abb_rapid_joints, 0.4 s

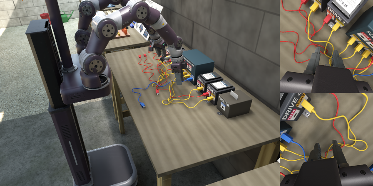R joints -9 29 32 79 -13 34 58, 517 -145 90, 12 -11 -99, -63 -78 0, 32. L joints -13 17 40 83 -37 27 75, 523 144 128, 33 20 -92, 51 -86 0, 32. Torso joints 743. Base. Camera 29 -1123 732, 21 81 -55, 96 -29 -6
T_ROB_R: MoveAbsJ [-8.9,29.5,32.3,78.9,-12.9,33.7,58.3], vmax, fine, tool0;
T_ROB_R: g_MoveTo 31.9;
T_ROB_L: MoveAbsJ [-13.1,17.4,40.2,83.3,-36.8,27.1,75.3], vmax, fine, tool0;
T_ROB_L: g_MoveTo 31.9;
Set_torso [743.1];
Set_base [0.0,0.0,0.0];

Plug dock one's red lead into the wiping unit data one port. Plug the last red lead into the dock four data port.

T_ROB_R: MoveAbsJ [-12.5,26.1,34.6,82.1,-13.4,35.4,79.8], vmax, fine, tool0;
T_ROB_L: MoveAbsJ [-4.2,17.4,43.7,81.9,-39.9,28.0,84.5], vmax, fine, tool0;
Set_base [0.2,0.0,0.0];
